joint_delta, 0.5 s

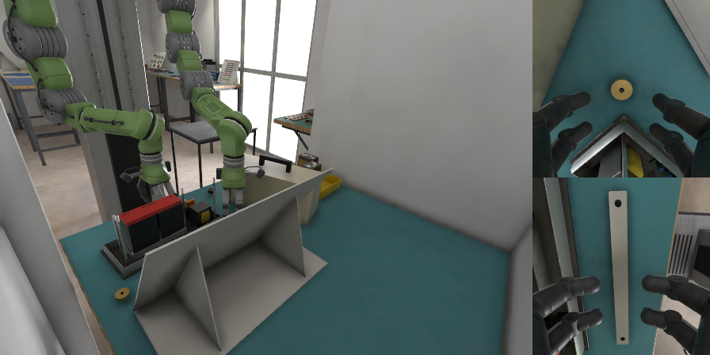R joints -25 -12 10 94 142 114 -17, 359 -72 34, 0 0 -100, -100 -7 0, 37, tips 18 -26 131, 18 27 131, -18 27 131, -18 -27 131. L joints -14 16 23 45 149 101 -59, 547 77 49, 0 0 -100, 74 -67 0, 63, tips 18 39 146, 18 -40 146, -18 -40 146, -18 40 146. Torso joints 833. Base. Camera 1054 -349 494, -59 67 -45, 72 69 7

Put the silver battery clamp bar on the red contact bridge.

R499521470457537427533486t500506500i500491500m500491500r500509500 L500500500500500500500501t500500500i500500500m500500500r500500500 B500500500
